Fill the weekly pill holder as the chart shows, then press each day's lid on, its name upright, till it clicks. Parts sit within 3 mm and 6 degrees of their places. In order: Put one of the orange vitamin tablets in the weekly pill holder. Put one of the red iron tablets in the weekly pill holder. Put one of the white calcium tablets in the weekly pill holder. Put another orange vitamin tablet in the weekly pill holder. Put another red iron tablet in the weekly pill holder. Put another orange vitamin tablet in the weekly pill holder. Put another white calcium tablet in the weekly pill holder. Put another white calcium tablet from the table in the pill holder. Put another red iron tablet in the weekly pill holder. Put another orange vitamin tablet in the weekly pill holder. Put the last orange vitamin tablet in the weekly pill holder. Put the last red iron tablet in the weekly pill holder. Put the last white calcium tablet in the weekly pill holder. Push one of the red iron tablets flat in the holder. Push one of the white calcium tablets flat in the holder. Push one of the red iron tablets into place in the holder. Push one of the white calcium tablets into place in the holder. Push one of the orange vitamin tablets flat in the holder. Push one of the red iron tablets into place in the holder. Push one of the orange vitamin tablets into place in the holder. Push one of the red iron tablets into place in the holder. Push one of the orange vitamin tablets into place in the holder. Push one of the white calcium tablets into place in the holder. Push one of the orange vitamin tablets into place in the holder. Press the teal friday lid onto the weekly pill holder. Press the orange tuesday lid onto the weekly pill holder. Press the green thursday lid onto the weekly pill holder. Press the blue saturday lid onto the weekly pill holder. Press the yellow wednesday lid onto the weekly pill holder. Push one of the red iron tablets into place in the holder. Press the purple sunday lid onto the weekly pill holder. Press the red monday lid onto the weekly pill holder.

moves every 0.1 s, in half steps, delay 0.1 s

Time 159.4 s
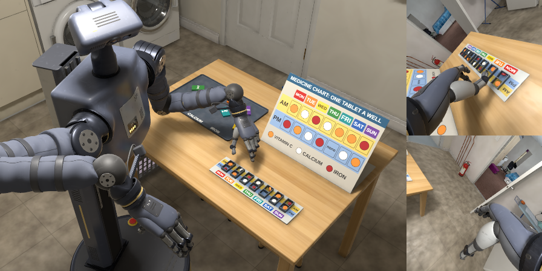C542 R479713402500600500594500467096t515488623i521606624m504606625r487607622l472604602e376662404 L540795560500600500452500588033t569426594i520370608m503385626r485416621l473442600e461774605

Lt495490491i503498498m500493494l497481491
Lt499504506i502507507m500522513r500505504l499496497
Lt492512515i502519516m500579512r503554522l503522511
Lt482517518i502525518m501603473r507597498l512562503
Lt474518513i502519513m501579445r507592456l517576472
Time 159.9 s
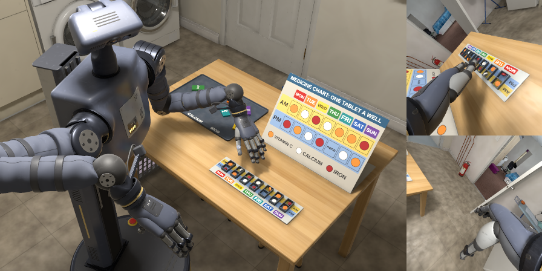C542 R479713402500600500594500467096t515488623i521606624m504606625r487607622l472604602e376662404 L540795560500600500452500588015t560403581i527366606m504382624r483372611l460389596e461774605

Lt480512506m501532448r500552441l513552452
Lt488506502i500507504r500513462l508518461
Lt497503501i500506503m500500493r502500488
Lm500499495r501499494l501499495
L484502501498506500500l500499496
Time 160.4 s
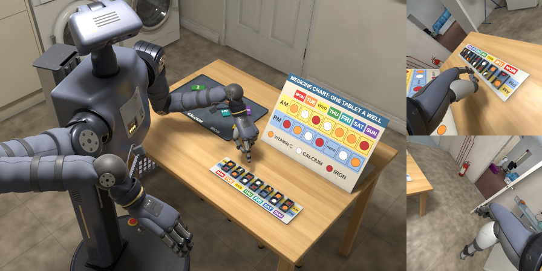C542 R479713402500600500594500467096t515488623i521606624m504606625r487607622l472604602e376662404 L540795560500600500452500588000t533421594i529388621m505461568r490463563l478464558e461774605

L453506500496516497500t500501500
L427508502494524497500t500501500e437494514
L413510502494528497500
L429510501494522499500
L465506500494512499500t499500500
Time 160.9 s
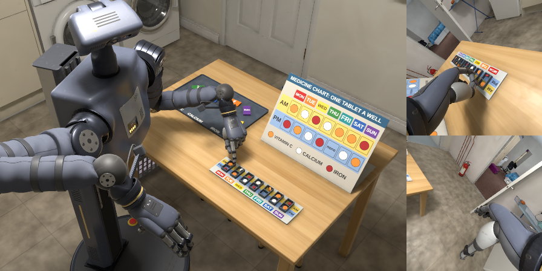C542 R479713402500600500594500467096t515488623i521606624m504606625r487607622l472604602e376662404 L526796561502600497466504594000t533422594i529390621m505460564r490462559l478463554e449772609

hold
L502502500498500500500
hold
hold
hold
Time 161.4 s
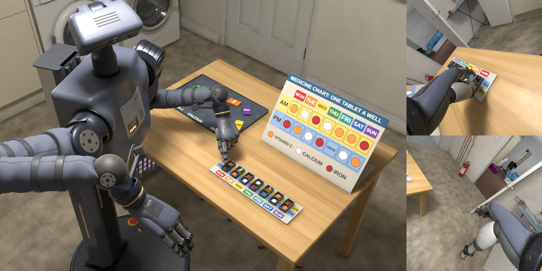C542 R479713402500600500594500467096t515488623i521606624m504606625r487607622l472604602e376662404 L522797560502600493471507595000t532422595i529390621m505460564r490462559l478463554e444771610

hold
L500514500
L498526500
L496528499
L498522498
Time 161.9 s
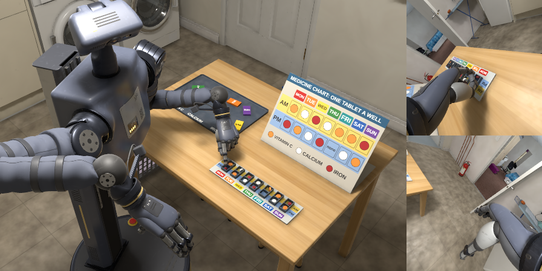C542 R479713402500600500594500467096t515488623i521606624m504606625r487607622l472604602e376662404 L521800560502600494471507595000t532422595i529390621m505460564r490462559l478463554e443771609

L500516500
L502510500
L504504503
L503502505
L505500509
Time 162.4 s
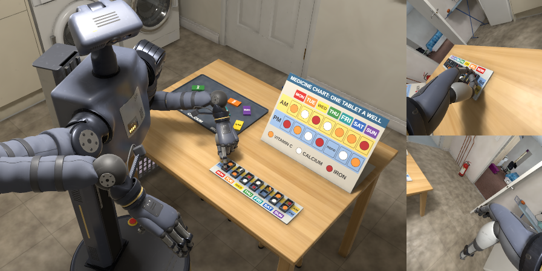C542 R479713402500600500594500467096t515488623i521606624m504606625r487607622l472604602e376662404 L521804560502600493471507595000t532422595i529390621m505460564r490462559l478463554e443772609

L505500509
L505500507
L503498507i499501500
L501490504
L502478500e508502499
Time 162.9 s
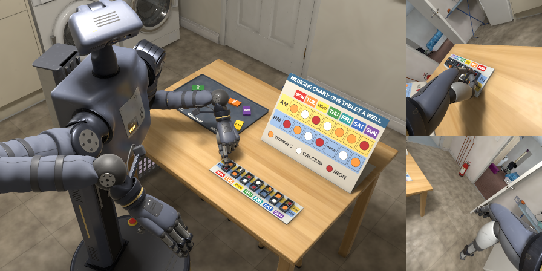C542 R479713402500600500594500467096t515488623i521606624m504606625r487607622l472604602e376662404 L522804562502600493471507595000t532422595i529390621m505460564r490462559l478463554e443771609

L510466500
L516460501
L512472500i501500500
hold
hold
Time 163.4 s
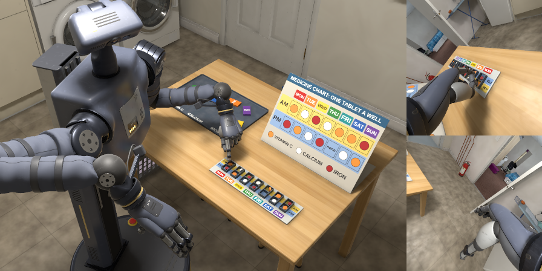C542 R479713402500600500594500467096t515488623i521606624m504606625r487607622l472604602e376662404 L525796563502600494471507596000t532422595i528390621m505460564r490462559l478463554e448771611

hold
hold
hold
L509500497500508500500
L519500495500518500500
L534500489500534500500
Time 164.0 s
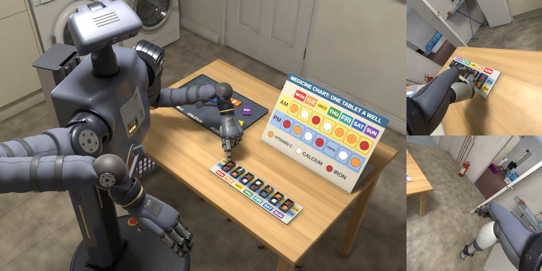C542 R479713402500600500594500467096t515488623i521606624m504606625r487607622l472604602e376662404 L526796562502600494475507597000t532422595i529390621m505460564r490462559l478463554e449771611

L548502481500548502500
L560502479500558502500e622488496
L566500480500562500500e627482482
L564498478500562500500e624472476
L558498477500560500500e616458485
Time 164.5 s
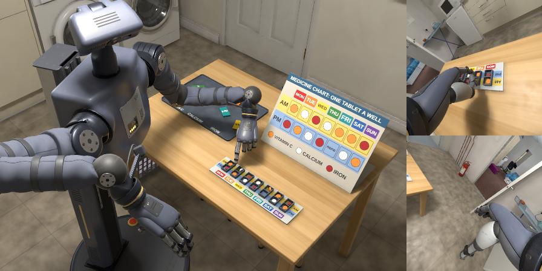C542 R479713402500600500594500467096t515488623i521606624m504606625r487607622l472604602e376662404 L540796557498600493524507597000t532422595i529390621m505460564r490462559l478463554e477768611

L545498483498546500500e590456495
L530500493500528500500e559464501
L515500496500514498500e526482500
Le508494499
hold
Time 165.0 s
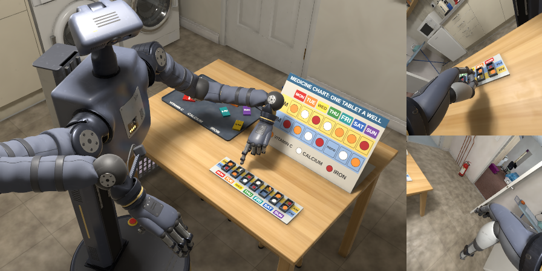C542 R479713402500600500594500467096t515488623i521606624m504606625r487607622l472604602e376662404 L549796554496600494552507585000t532422595i529390621m505460564r490462559l478463554e498759609

hold
hold
L500514498
L500526498
L498530498
L500524498
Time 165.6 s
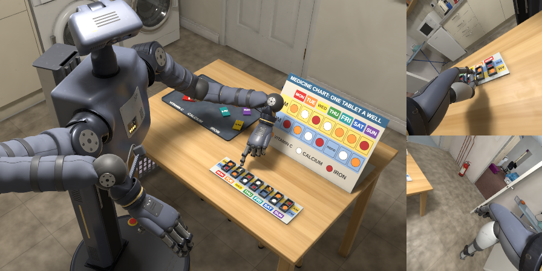C542 R479713402500600500594500467096t515488623i521606624m504606625r487607622l472604602e376662404 L549799554497600494552507585000t532422595i529390621m505460564r490462559l478463554e497759609

L500516498
L500510500
L497504504
L495500505
L495500507
